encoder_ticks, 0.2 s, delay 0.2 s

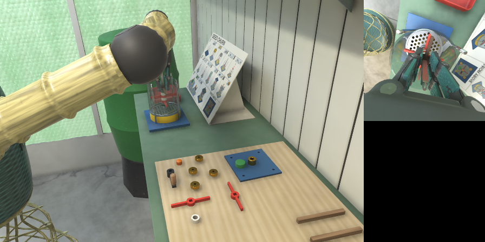R joints 112 15 81 93 -69 -86 -9, 701 131 153, 0 0 -100, 99 -10 0, 17. Torso joints 526. Base. Camera 445 -900 555, 26 84 -47, 94 -33 -6
3326,2223,2969,3107,1266,1069,1947,17,526,0,0,2048

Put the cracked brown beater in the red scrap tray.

3368,2214,3010,3057,1309,1005,1926,0,527,0,0,2048
